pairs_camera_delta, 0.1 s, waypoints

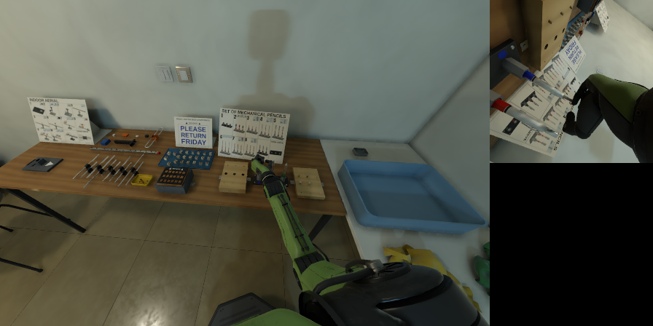R 97 -23 822, 39 -59 70, -92 -27 29, 8, tips 18 30 106, 18 64 107, 7 43 74, -10 40 66. Base. Head -17 45. Camera 737, 0 -70 -71

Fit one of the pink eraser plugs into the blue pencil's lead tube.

position x=+2 y=+6 z=+6 rotation rx=+0.7 ry=-0.3 rz=-0.4 grip=+1 thumb thumb_x=+0 thumb_y=+0 thumb_z=+0 index index_x=+0 index_y=+0 index_z=+1 middle middle_x=+0 middle_y=+0 middle_z=+0 ring ring_x=+0 ring_y=+0 ring_z=+0 | base forward=+0 left=+0 turn_left=+0.0 | head pan=+0.3 tilt=+0.3
